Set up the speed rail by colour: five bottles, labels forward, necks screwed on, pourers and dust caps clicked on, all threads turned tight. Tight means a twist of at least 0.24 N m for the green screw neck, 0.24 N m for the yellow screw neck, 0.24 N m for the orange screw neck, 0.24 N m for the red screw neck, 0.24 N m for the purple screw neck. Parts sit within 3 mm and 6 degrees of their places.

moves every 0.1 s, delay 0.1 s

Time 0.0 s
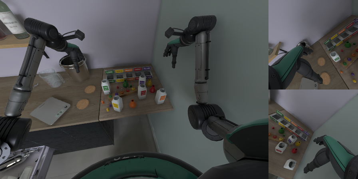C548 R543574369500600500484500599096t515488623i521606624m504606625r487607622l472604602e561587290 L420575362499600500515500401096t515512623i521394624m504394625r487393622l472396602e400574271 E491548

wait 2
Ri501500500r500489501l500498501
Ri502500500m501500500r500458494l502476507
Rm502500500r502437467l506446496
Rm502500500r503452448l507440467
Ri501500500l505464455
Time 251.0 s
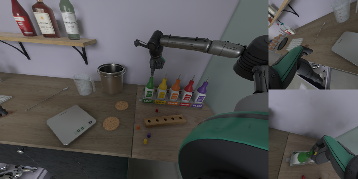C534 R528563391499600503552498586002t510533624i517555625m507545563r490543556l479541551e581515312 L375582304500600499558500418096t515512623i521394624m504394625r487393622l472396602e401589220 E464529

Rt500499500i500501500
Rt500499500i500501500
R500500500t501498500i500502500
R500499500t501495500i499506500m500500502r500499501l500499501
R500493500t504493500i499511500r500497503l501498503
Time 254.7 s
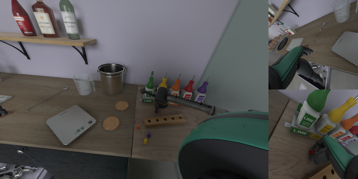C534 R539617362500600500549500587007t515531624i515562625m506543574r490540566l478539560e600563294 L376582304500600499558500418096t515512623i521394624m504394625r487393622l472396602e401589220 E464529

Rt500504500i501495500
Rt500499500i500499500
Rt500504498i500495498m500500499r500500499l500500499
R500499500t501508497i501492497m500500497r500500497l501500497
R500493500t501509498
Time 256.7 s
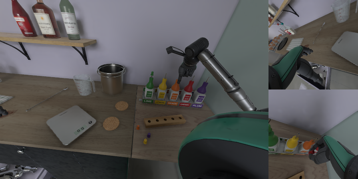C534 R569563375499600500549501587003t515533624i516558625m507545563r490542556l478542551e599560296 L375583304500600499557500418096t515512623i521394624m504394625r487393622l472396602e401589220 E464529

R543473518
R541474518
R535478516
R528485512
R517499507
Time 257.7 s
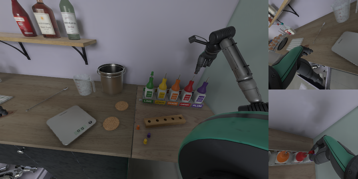C534 R593555386500600500549500587003t515533624i516558625m507545563r490542556l478542551e599557298 L375583304500600499558500418096t515512623i521394624m504394625r487393622l472396602e401589220 E464529

hold
hold
R500502500500500502500
R501505500500500503500e502501497
R502508500500500504500
R501509500500500504500
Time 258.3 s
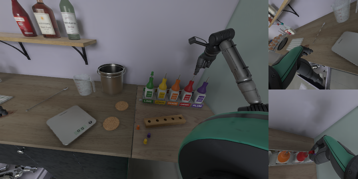C534 R593556386497600500549501587003t515533624i516558625m507545563r490542556l478542551e600557297 L375583304500600499558500418096t515512623i521394624m504394625r487393622l472396602e401589220 E464529

R500508500
R500508500
hold
hold
hold
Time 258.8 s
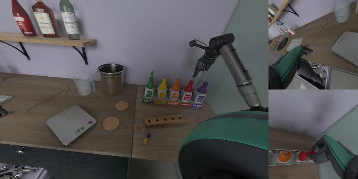C534 R593560386494600500549503587003t515533624i516558625m507545563r490542556l478542551e599559296 L375582304500600499558500418096t515512623i521394624m504394625r487393622l472396602e401589220 E464529

Rt501515495i502486495m500500501r500500501
R500500500t502524490i504477489l501500501
R500501500501500501500t503527488i505474487
R501503500501500503500t503527488i505473486r500501499l500500499
R501505500503500505500l500500499
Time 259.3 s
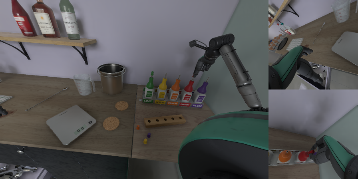C534 R593560386492600501549503587001t515535623i517557625m507545563r490542557l478542552e599560296 L375582304500600499558500418096t515512623i521394624m504394625r487393622l472396602e401589220 E464529

R501507499504500506500m500500499
R501508499504500506500t504527488i505473487
R502508500503500506500
R502512500500500504500
R502517501
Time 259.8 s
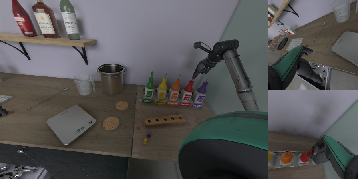C534 R593563386483598507548502588001t515535623i517557625m507545563r490543556l478542551e599566294 L376582304500600500558500418096t515512623i521394624m504394625r487393622l472396602e401589221 E464529

R502520502497501500500
R503522503496501500500
hold
R502521502
hold
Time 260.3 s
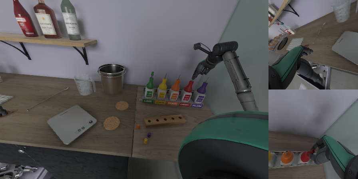C534 R594564387483598507549503587001t515535623i517557625m507545563r490543556l478542551e599566295 L376583304500600500558500418096t515512623i521394624m504394625r487393622l472396602e402589221 E464529

hold
R502518502
R502514502498500500500
R501508501499500500500
R500502500500500500500
R500499501
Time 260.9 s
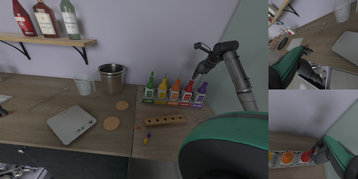C534 R593563386483598507549502587001t515535623i517557625m507545563r490543556l478542551e599566294 L375582304500600499558500418096t515512623i521394624m504394625r487393622l472396602e401589220 E464529

R500498500
R500498500
hold
hold
hold
hold
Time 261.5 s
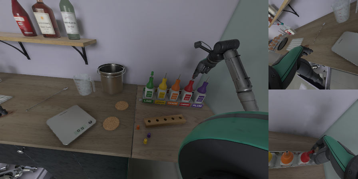C534 R593563386483598507549503587001t514535623i517557625m507545563r490543556l478542551e598566294 L375582304500600499558500418096t515512623i521394624m504394625r487393622l472396602e401589220 E464529

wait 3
R500500499501500499500
R500501499502500499500
R500503499503500499500
R500506499502500499500
R500512500500500499500
R501517502498500500500
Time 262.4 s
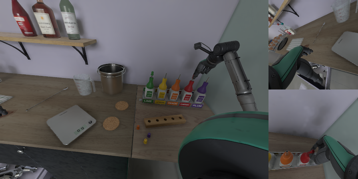C534 R593563386485598510549498587001t514535623i517557625m507545563r490543556l478542551e598568293 L375582304500600499558500418096t515512623i521394624m504394625r487393622l472396602e401589221 E464529

R502521502
R503523503496500501500e502503495
R503524504
R503524504496501500500
hold
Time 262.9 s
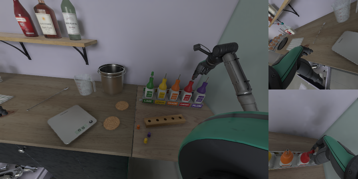C534 R594564387485598510548498588001t514535623i517557625m507545563r490543556l478542551e600567294 L376583304500600500558500418096t515512623i521394624m504394625r487393622l472396602e402589222 E464529

R502523504
R502520504
R502515503498500500500
R501508503499500500500
R501502502500500500500
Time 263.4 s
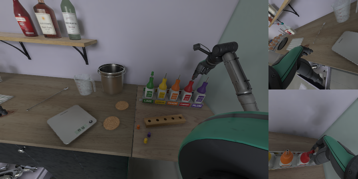C534 R594563386486598510549498587001t514535623i517557625m507545563r490543556l478542551e599567293 L376582304500600500558500418096t515512623i521394624m504394625r487393622l472396602e402589221 E464529

R501498501
R500497500501500500500
R500497500
R500497499
hold
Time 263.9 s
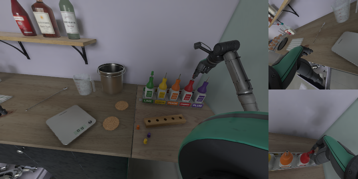C534 R593562386485598511549497587001t514535623i517557625m507545563r490543556l478542551e599567292 L376582304500600499558500418096t515512623i521394624m504394625r487393622l472396602e401588220 E464529

hold
hold
R500502501
R501504501t503521493i503479491
Rt501507498i501493498
R501500500t500499500i501500500
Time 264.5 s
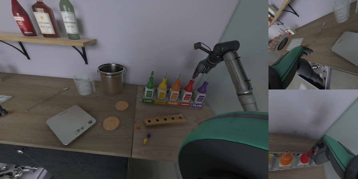C534 R594563386486598511549497587002t514534624i516557625m507545563r490543556l478542551e599567292 L376582304500600499557500418096t515512623i521394624m504394625r487393622l472396602e401589220 E464529

Ri500501500
Rt500499500i500502500
Rt500498500i500502500
R500499500t501495500i500506500m500500502r500499501l500499501
R500494500t501492500i499508500m500499506r500500503l500500503
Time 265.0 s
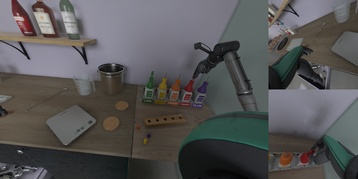C534 R594563386485598511549497587007t514531624i517560625m507545563r490543556l478542551e599567292 L376582304500600499558500418096t515512623i521394624m504394625r487393622l472396602e401589220 E464529

R500488500500499500500t501494500m500498507r500499504l500499503
R499482499500496500500t501497501i499503500m499499507r500498507l501498506
R497480498499492500500t500500501i499501500m499500505
R491488494499490499500m500500502r500499505l500500503
R483500489499488499500m500500502l500500502
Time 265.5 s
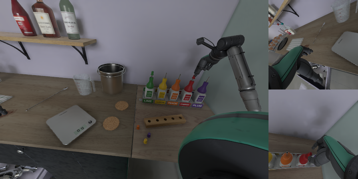C534 R593555386485598509542498591016t515525625i515568625m506543572r490540564l479539558e599564295 L375582304500600499558500418096t515512623i521394624m504394625r487393622l472396602e401589220 E464529

R475511484500486499500
R470516480500483499500
R467519478499481498500m500501501e499519486
R465519477499481498500
R465519477499481499500
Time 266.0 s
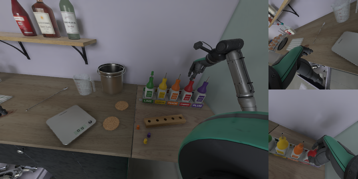C534 R579562376487599504515498599016t515525625i515568625m506543574r490540566l478539559e598573289 L375582304500600499558500418096t515512623i521394624m504394625r487393622l472396602e401589220 E464529

R465520477499480499500
R465520478499480498500
R465520478499480498500
R465520477500480499500
R465520477500481499500
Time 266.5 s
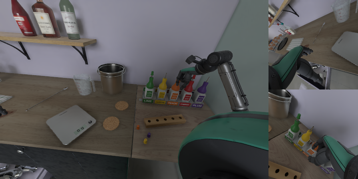C534 R560573364490599499480499598016t515525625i515568625m506544574r490540566l479539559e595582283 L375582304500600499558500418096t515512623i521394624m504394625r487393622l472396602e401589220 E464529

R465519477500481499500e498509487
R465519477500481499500
R465520477500480499500
R465520477500480499500
R465519477501481499500
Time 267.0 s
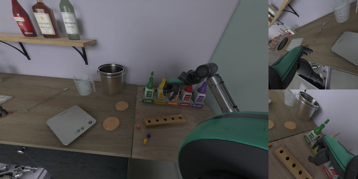C534 R542583352493600497447499585016t515525625i515568625m506544574r490540566l479539559e594587277 L375583304500600499558500418096t515512623i521394624m504394625r487393622l472396602e401589220 E464529

R465519477501481499500
R465520477501481499500
R465519477501481499500
R466519477501481499500
R466519477501480499500
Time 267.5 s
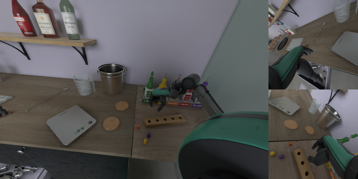C534 R524593340497600497422500562016t515525625i515568625m506544574r490540566l479539559e593588275 L375582304500600499558500418096t515512623i521394624m504394625r487393622l472396602e401589220 E464529

R466520477501481499500
R467520478502481499500
R473522483502483500500
R481524488501485500500
R490521494501489500500
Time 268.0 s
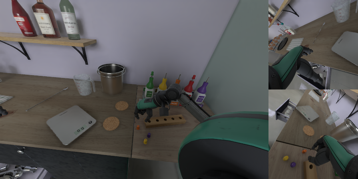C534 R508604330500600499406500533016t515525625i515568625m506544574r490540566l479539559e593587277 L375583304500600499558500418096t515512623i521394624m504394625r487393622l472396602e401589220 E464529

R497516498501493500500
R500508499
hold
R500500500
hold
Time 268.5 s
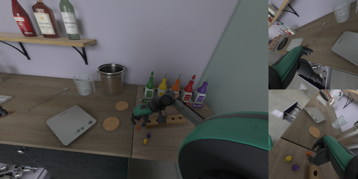C534 R506610329500600500403500525016t515525625i515568625m506544574r490540566l479539559e593588276 L375583304500600499558500418096t515512623i521394624m504394625r487393622l472396602e401589220 E464529

hold
R501503500
R501506500
R500511500
R500513501t500504500i500497500
R500512501t500507500i500495500
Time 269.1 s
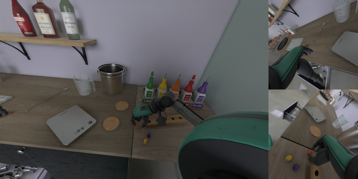C534 R507614329500600500403500525016t515525625i515568625m506544574r490540566l479539559e593588275 L375583304500600499558500418096t515512623i521394624m504394625r487393622l472396602e401589220 E464529

R500509500i500495500
R500505500t500506500i500495500
Rt500506500i500494500
Rt500506500i500494500
Rt500502499i500498499
